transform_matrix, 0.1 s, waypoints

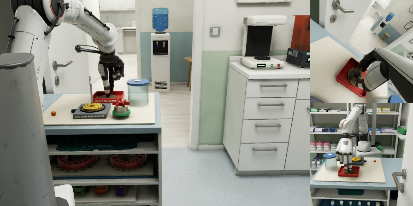R 696 -300 61, -1 0 -100, 96 -27 -1, 38, tips 21 37 176, 34 96 178, 9 95 178, -14 57 94, -30 55 85. Base. Camera -517 -143 397, 90 -29 -32, -31 -95 -1
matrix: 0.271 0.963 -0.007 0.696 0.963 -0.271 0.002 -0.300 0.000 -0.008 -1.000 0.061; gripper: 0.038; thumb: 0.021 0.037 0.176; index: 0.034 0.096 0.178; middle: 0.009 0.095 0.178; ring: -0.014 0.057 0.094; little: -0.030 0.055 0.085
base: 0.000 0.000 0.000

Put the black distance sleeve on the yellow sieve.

matrix: 0.280 0.960 -0.010 0.695 0.960 -0.280 0.005 -0.299 0.002 -0.011 -1.000 0.051; gripper: 0.030; thumb: 0.021 0.039 0.176; index: 0.034 0.092 0.178; middle: 0.009 0.090 0.178; ring: -0.014 0.058 0.093
base: 0.000 0.000 0.001
